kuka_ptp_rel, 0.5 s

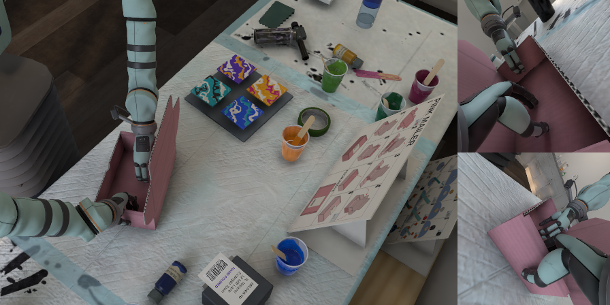R joints 92 54 -125 93 3 18 40, 492 -168 35, 28 5 -96, -10 99 2, 17, tips 13 27 103, 18 56 104, 3 56 105. L joints 98 25 -126 87 8 -3 96, 468 -17 16, 0 -1 -100, -33 94 -1, 36, tips 12 -16 105, 18 -64 105, 4 -66 105. Torso joints 247. Base. Camera 818 -623 1089, -11 56 -82, 96 26 5

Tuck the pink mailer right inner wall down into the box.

R: PTP_REL {A1 -3.62, A2 2.47, A3 4.24, A4 3.03, A5 -0.05, A6 -6.70, A7 -2.91}
R: GRIP(0.0)
R: SET_thumb({thumb_x 0.9, thumb_y 6.0, thumb_z -2.9})
R: SET_index({index_x 0.4, index_y -3.8, index_z -1.7})
R: SET_middle({middle_x -0.1, middle_y -2.5, middle_z -0.6})
L: GRIP(42.5)
L: SET_thumb({thumb_x 0.6, thumb_y 3.0, thumb_z -0.7})
